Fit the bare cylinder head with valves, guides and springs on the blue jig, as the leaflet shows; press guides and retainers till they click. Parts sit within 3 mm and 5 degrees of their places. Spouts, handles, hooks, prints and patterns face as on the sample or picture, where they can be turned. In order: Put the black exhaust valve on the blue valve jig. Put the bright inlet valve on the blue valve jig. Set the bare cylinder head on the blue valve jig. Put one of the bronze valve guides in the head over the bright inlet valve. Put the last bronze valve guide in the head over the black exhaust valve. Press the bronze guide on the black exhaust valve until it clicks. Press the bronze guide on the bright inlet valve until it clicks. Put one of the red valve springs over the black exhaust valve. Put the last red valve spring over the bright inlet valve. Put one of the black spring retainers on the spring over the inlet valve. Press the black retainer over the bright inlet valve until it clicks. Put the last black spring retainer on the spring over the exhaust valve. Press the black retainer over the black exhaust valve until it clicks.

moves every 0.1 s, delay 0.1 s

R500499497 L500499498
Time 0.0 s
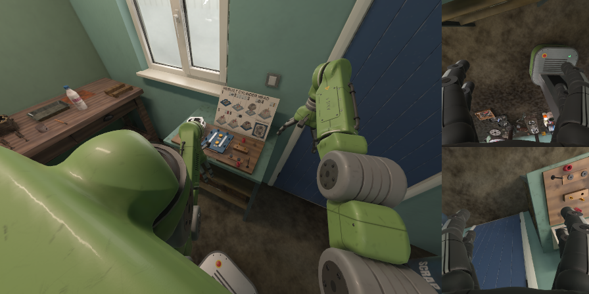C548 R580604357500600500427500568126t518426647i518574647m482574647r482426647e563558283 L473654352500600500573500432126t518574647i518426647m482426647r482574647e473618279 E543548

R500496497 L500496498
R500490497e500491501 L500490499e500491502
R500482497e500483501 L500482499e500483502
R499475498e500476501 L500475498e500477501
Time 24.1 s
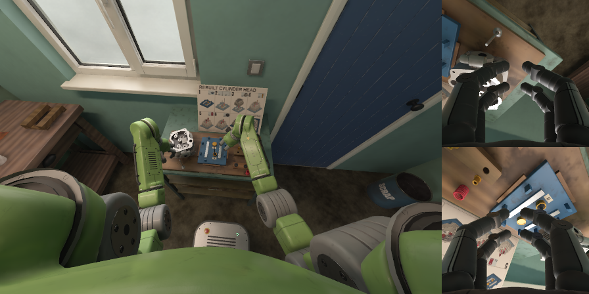C558 R512667359477593527424501435014t518485646i518515647m482515646r482485646e544619268 L432662339497599516408504461017t518517647i518484646m482484647r482516647e451618256 E505558

R546518502502514501500 L514502497503531501500
R542516502502513501500 L513501498504531501500
R532513502501510500500 L513502498504531500500
R520508501501506500500 L513502498503532500500
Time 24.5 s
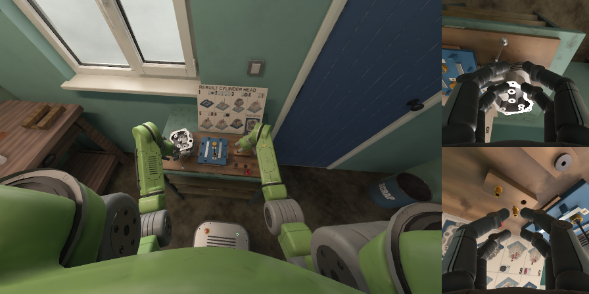C558 R533675361481592534412500453014t518485646i518515647m482515646r482485646e550623263 L438663339505598521400503508017t518517647i518484646m482484647r482516647e452618252 E505558

R510503500501503500500 L513502497503532500500
L513501497503531499500e500504501
Re500498500 L512501496503531499500e499507503
L512501496503531499500
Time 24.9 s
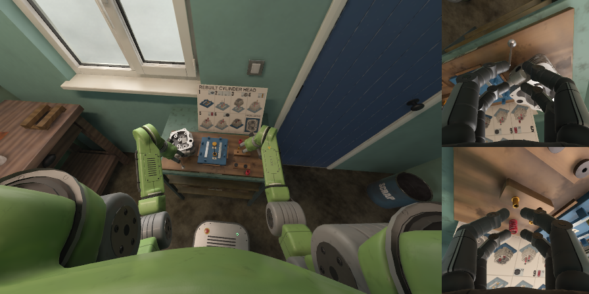C558 R538677362483592536409500458014t518485646i518515647m482515646r482485646e551624262 L444664338515597521416502554017t518517647i518484646m482484647r482516647e452618252 E505558

L511502496503530498500
L510502496502527498500
L508500497502520499500
L505500497501513499500
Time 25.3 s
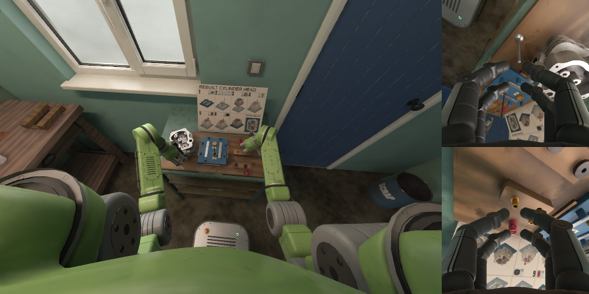C558 R538677361483592536409500458014t518485646i518515647m482515646r482485646e551623262 L449665337526595515447501585017t518517647i518484646m482484647r482516647e451618254 E505558

L503500498
L501499499501502500500
hold
L500500499500500500500
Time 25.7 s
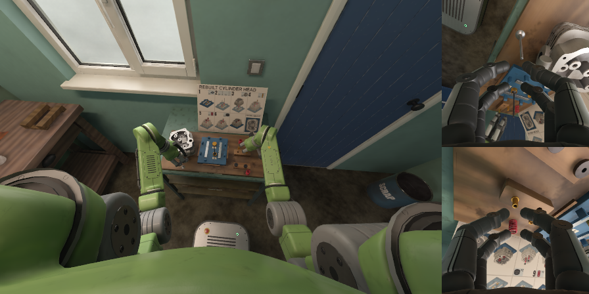C558 R538677361483592536409500458014t518485646i518515647m482515646r482485646e551623262 L451665337528595513458500591017t518517647i518484646m482484647r482516647e451617254 E505558

L500500499
hold
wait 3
R499499499
hold
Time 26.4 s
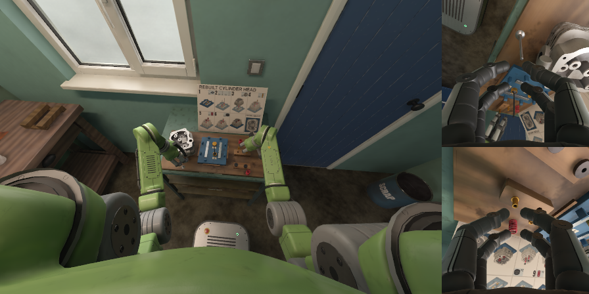C558 R538677361483592536409500458014t518485646i518515647m482515646r482485646e551623262 L451665337528595513458500591017t518517647i518484646m482484647r482516647e451617254 E505558

hold
hold
L500499499501495499500
L499499499502490499500
L498499500503484498500
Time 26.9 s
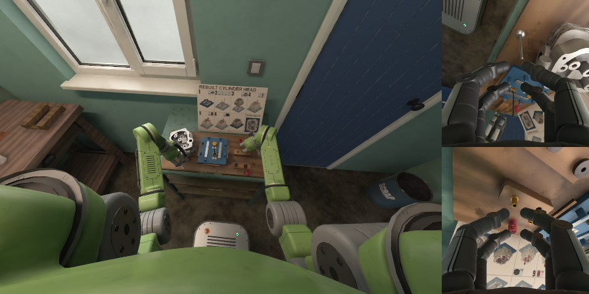C558 R538677361483592536409500458014t518485646i518515647m482515646r482485646e551623262 L451665337528595514455500589017t518517647i518484646m482484647r482516647e451618253 E505558

L497499500504480497500
L500499499500500500500
L502500498
hold
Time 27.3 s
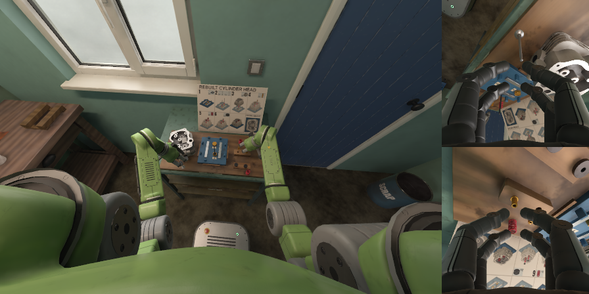C558 R538677362483592536409500458014t518485646i518515647m482515646r482485646e551623262 L450665337527594521442498582017t518517647i518484646m482484647r482516647e452620251 E505558

hold
hold
L500499498500501500500
L500499498500505500500
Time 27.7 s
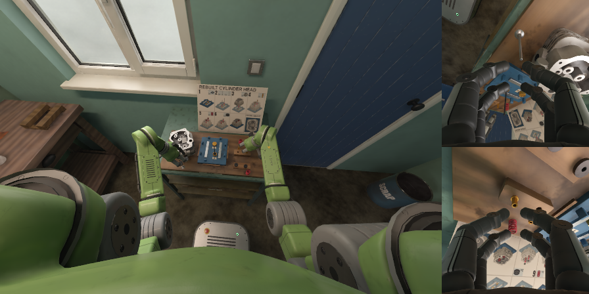C558 R538677361483592536409500458014t518485646i518515647m482515646r482485646e551623262 L450665337528594519445499584017t518517647i518484646m482484647r482516647e452619251 E505558

L500499499500509500500
L499500499500515501500
L499500499500521501500
L500499499500524500500
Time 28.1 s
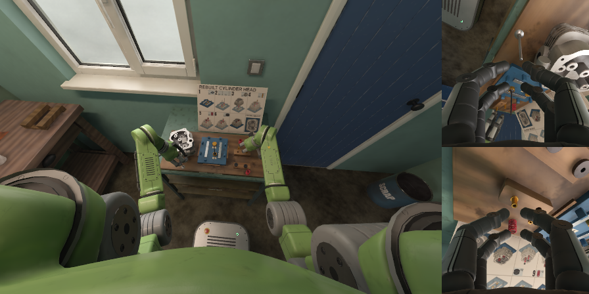C558 R538677362483592536409500458014t518485646i518515647m482515646r482485646e551623262 L450665337529594515458499591017t518517647i518484646m482484647r482516647e451618254 E505558

L499499498500524501500
L499499498500525501500
L500499498500525501500
L500499498500525501500
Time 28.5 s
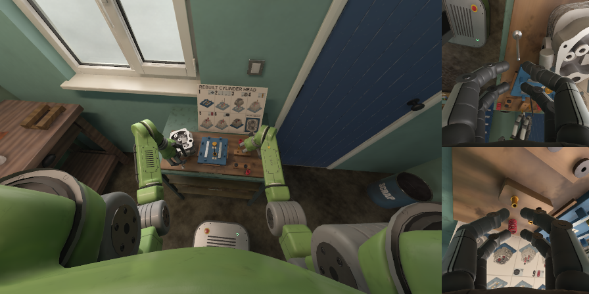C558 R538677361483592536409500458014t518485646i518515647m482515646r482485646e551623262 L450665336532595505488499599017t518517647i518484646m482484647r482516647e450615260 E505558

L500499498499525501500
L500499498499523501500
L500499498500521501500
L500500498500516500500
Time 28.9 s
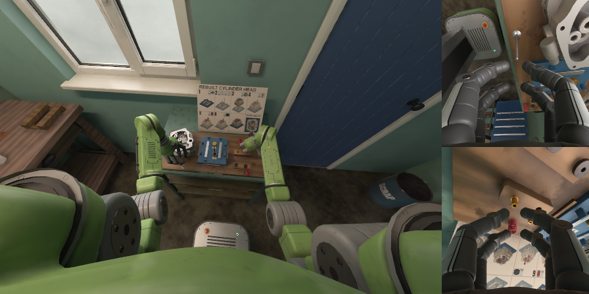C558 R538677361483592536409500458014t518485646i518515647m482515646r482485646e551623262 L450665335530595491530500595017t518517647i518484646m482484647r482516647e449610266 E505558

L500499498500510500500
L500499499
hold
hold
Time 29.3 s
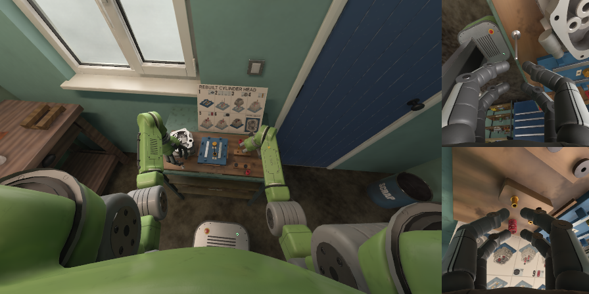C558 R538677361483592536409500458014t518485646i518515647m482515646r482485646e551623262 L450665335528595486546500589017t518517647i518484646m482484647r482516647e448608268 E505558

L500506499
L500513499
L500517499
L500518499501501500500
